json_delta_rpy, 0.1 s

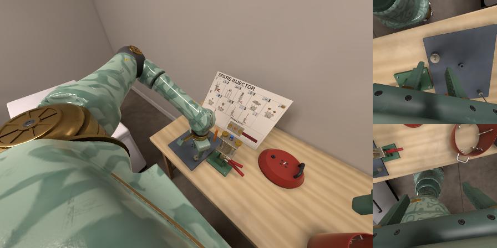R 306 -149 430, 0 0 -100, 0 -100 0, 110. L 359 227 105, -2 -1 -100, 44 90 -1, 44. Base. Camera 118 56 622, 47 47 -75, 71 -70 0

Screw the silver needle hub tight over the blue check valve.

{"left": {"position": {"x": 0.0, "y": 0.3, "z": -5.6}, "rotation": {"roll": -0.1, "pitch": 0.0, "yaw": 0.2}}}
